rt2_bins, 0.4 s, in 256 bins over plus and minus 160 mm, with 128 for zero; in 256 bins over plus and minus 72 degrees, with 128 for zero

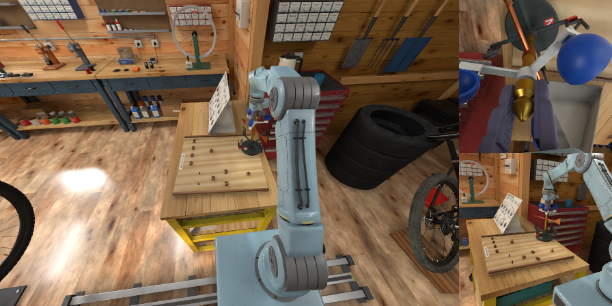R 670 -28 244, 0 -1 -100, -30 95 -1, 20. Base. Camera 19 175 709, 67 -8 -74, -11 -99 0

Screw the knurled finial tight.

0 135 127 128 128 128 41 255 128 128 128
